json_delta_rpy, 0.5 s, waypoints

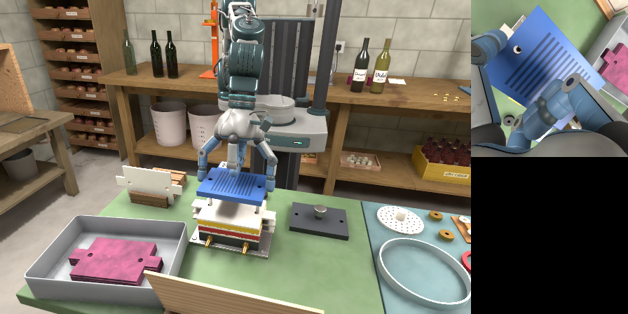R 583 -42 155, 34 -1 -94, -3 -100 0, 137, tips 0 -80 157, -23 0 97, 0 77 157, 14 0 130. Base. Camera 1117 77 510, -86 -19 -48, -22 98 1

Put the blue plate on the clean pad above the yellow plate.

{"arm": {"position": {"x": -0.2, "y": 0.1, "z": -5.7}, "rotation": {"roll": -0.4, "pitch": 0.2, "yaw": 0.4}, "grip": 0.76, "thumb": {"thumb_x": 0.0, "thumb_y": 8.7, "thumb_z": 1.6}, "index": {"index_x": -0.8, "index_y": 0.0, "index_z": 1.3}, "middle": {"middle_x": 0.0, "middle_y": -14.7, "middle_z": 1.4}, "ring": {"ring_x": 2.3, "ring_y": 0.0, "ring_z": -2.3}}, "base": {"forward": -0.1, "left": 0.0, "turn_left": 0.0}}
